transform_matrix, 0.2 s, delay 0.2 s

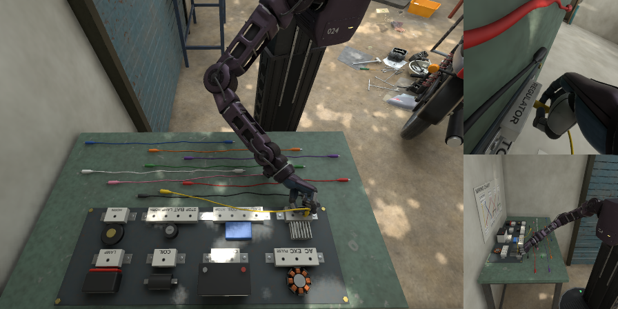R 562 -287 37, 90 -27 -35, 29 96 1, 0, tips 12 33 89, 15 50 91, 6 38 52, -9 36 47, -18 35 43. Base. Camera 693 -542 636, -54 17 -83, 31 95 0
matrix: -0.327 0.294 0.898 0.562 0.114 0.956 -0.272 -0.287 -0.938 0.013 -0.346 0.037; gripper: 0.000; thumb: 0.012 0.033 0.089; index: 0.015 0.050 0.091; middle: 0.006 0.038 0.052; ring: -0.009 0.036 0.047; little: -0.018 0.035 0.043
base: 0.000 0.000 0.000

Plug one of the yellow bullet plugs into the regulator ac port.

matrix: -0.327 0.294 0.898 0.561 0.115 0.956 -0.271 -0.287 -0.938 0.015 -0.346 0.038; gripper: 0.004; thumb: 0.013 0.027 0.090; index: 0.014 0.054 0.092
